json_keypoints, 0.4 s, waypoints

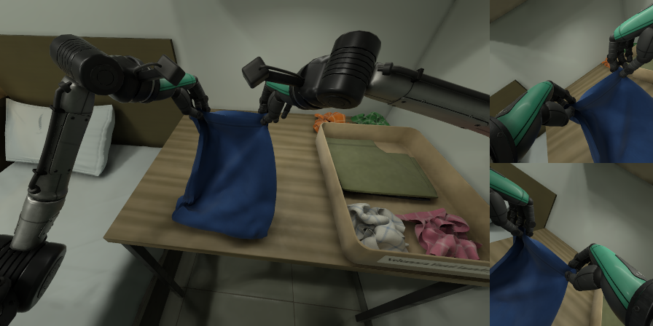R 529 -45 1044, 25 22 -94, 95 14 29, 0, tips 18 46 122, 21 58 126, 4 57 125, -12 51 121, -28 53 109. L 540 103 1044, 21 -25 -94, -92 29 -28, 0, tips 14 -53 120, 24 -58 126, 3 -55 125, -13 -51 122, -28 -53 109. Base. Head 0 35. Camera 154 0 1274, 72 0 -70, 0 -100 0
{"right": {"points": [498.4, -71.7, 1157.5, 519.2, -46.8, 1041.6, 538.1, -44.1, 1047.3], "thumb": [17.7, 45.7, 122.3], "index": [20.6, 58.1, 126.1], "middle": [4.0, 56.6, 124.8], "ring": [-12.3, 51.2, 121.2], "little": [-27.7, 52.9, 109.1]}, "left": {"points": [514.9, 132.8, 1157.4, 531.3, 105.4, 1041.3, 549.6, 99.7, 1046.9], "thumb": [14.4, -52.7, 119.6], "index": [24.0, -57.7, 125.9], "middle": [3.0, -55.0, 124.6], "ring": [-12.8, -50.9, 121.9], "little": [-27.7, -53.1, 109.3]}, "base": [0.0, 0.0, 0.000], "head": [0.001, 0.618]}

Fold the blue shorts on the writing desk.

{"right": {"points": [490.1, -73.4, 1204.5, 519.5, -47.0, 1090.8, 537.9, -43.9, 1098.0], "thumb": [17.3, 55.7, 118.2], "index": [20.0, 47.3, 122.4], "middle": [4.4, 52.8, 122.9], "ring": [-12.3, 52.7, 121.2], "little": [-27.8, 54.4, 109.1]}, "left": {"points": [504.5, 133.2, 1204.4, 531.4, 104.9, 1090.5, 549.4, 100.1, 1097.7], "thumb": [17.0, -56.1, 118.1], "index": [20.7, -46.1, 121.6], "middle": [4.1, -51.7, 123.3], "ring": [-12.8, -50.7, 121.9], "little": [-27.7, -52.1, 109.3]}, "base": [-0.2, 0.0, 0.000]}
